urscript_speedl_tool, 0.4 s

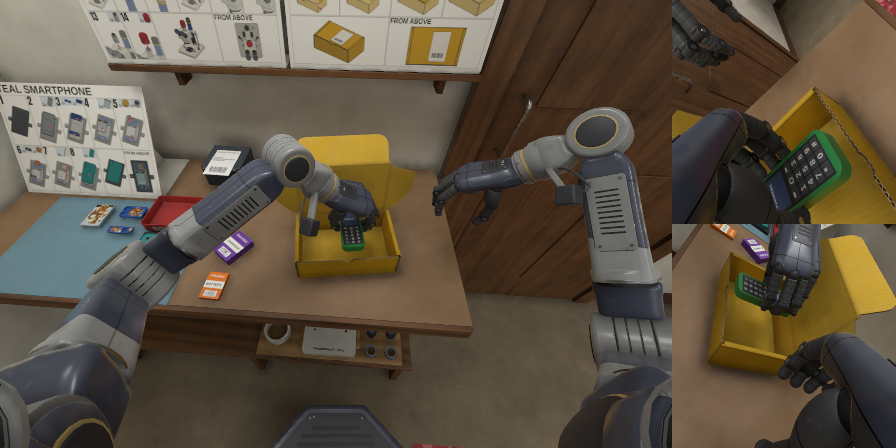R 250 420 377, -5 100 2, -93 -6 36, 60, tips 15 9 124, 21 84 126, 4 84 125, -13 85 122, -28 87 109. L 34 475 391, -2 98 20, -100 -1 -8, 44, tips 15 -16 124, 21 -75 125, 4 -75 126, -12 -72 121, -27 -88 110. Base. Head 0 50. Camera 585, 0 77 64, 100 0 0

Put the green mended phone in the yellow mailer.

speedl(in_tool([0.000, 0.000, 0.000, 0.00, 0.00, 0.00]), a=5) # right
rq_move(97) # right
set_thumb([0.000, 0.000, 0.000]) # right
set_index([0.000, 0.000, 0.000]) # right
set_middle([0.000, 0.000, 0.000]) # right
set_ring([0.000, 0.000, 0.000]) # right
set_little([0.000, 0.000, 0.000]) # right
speedl(in_tool([-0.011, -0.049, 0.028, 0.00, 0.00, 0.00]), a=5) # left
rq_move(177) # left
set_thumb([0.000, 0.000, 0.000]) # left
set_index([0.000, 0.000, 0.000]) # left
set_middle([0.000, 0.000, 0.000]) # left
set_ring([0.000, 0.003, -0.001]) # left
set_little([0.000, 0.000, 0.000]) # left
set_base([0.000, 0.000, 0.000])
set_head([0.00, 0.00])
